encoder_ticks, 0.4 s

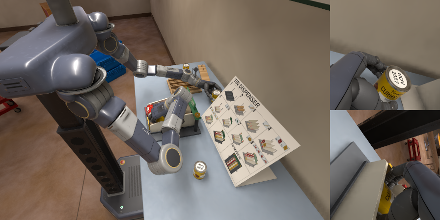R joints 28 47 -87 92 -92 92 56, 289 9 67, 3 39 -92, -100 0 -3, 51, tips 14 11 124, 23 77 125, 7 77 125, -10 42 56, -22 42 51. L joints 36 41 -59 46 118 -35 -19, 659 125 69, 15 -90 -40, -99 -16 -2, 47, tips 14 -16 124, 24 -78 125, 7 -78 125, -11 -43 56, -22 -42 51. Torso joints 672. Base. Camera 247 -596 720, 9 71 -69, 98 -17 -5
2364,2581,1056,3095,998,3098,2682,51,14,11,124,23,77,125,7,77,125,-10,42,56,-22,42,51,2458,2509,1375,2575,3388,1648,1833,47,14,-16,124,24,-78,125,7,-78,125,-11,-43,56,-22,-42,51,672,0,0,2048

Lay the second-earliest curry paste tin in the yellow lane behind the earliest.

2370,2604,1100,3145,1034,3139,2738,59,15,10,124,23,83,125,7,83,125,-10,40,62,-22,41,54,2644,2594,1162,2860,3160,1648,2082,33,17,-39,119,23,-66,123,6,-67,122,-11,-44,55,-22,-42,50,673,0,0,2048
